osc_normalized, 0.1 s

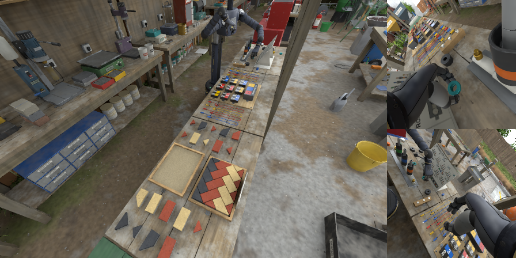R 372 -480 423, 0 1 -100, 71 71 0, 27, tips 15 26 124, 23 68 126, 7 68 125, -10 40 66, -21 39 59. L 488 -41 46, 0 0 -100, -7 100 0, 34, tips 15 -21 124, 24 -70 126, 6 -69 126, -10 -40 59, -21 -39 54. Base. Camera 1362 -2132 959, -49 49 -72, 75 66 -5

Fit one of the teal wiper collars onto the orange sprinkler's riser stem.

[0.000, 0.000, 0.000, 0.000, 0.000, 0.000, 0.43, 0.000, 0.000, 0.000, 0.000, 0.000, 0.000, 0.000, 0.000, 0.000, 0.000, 0.000, 0.000, 0.000, 0.000, 0.000, -0.049, 0.010, 0.125, 0.000, 0.000, 0.000, 0.60, 0.000, 0.000, 0.000, 0.000, 0.000, 0.000, 0.000, 0.000, 0.000, 0.000, 0.000, 0.000, -0.003, -0.007, -0.008, 0.000, 0.000, 0.000]
